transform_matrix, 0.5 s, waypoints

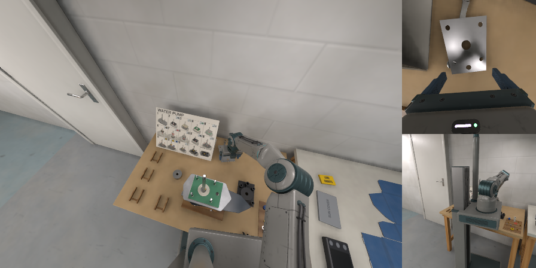R 58 631 40, 0 -1 -100, 98 21 0, 110. Base. Head 97 55. Camera -85 222 871, -7 57 -82, 99 12 0
matrix: -0.210 0.978 -0.004 0.058 0.978 0.210 -0.005 0.631 -0.004 -0.005 -1.000 0.040; gripper: 0.110
base: 0.000 0.000 0.000
head: 1.687 0.958

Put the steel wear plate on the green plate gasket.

matrix: -0.219 0.975 -0.043 0.059 0.976 0.219 -0.013 0.627 -0.003 -0.045 -0.999 0.006
head: 1.685 0.958
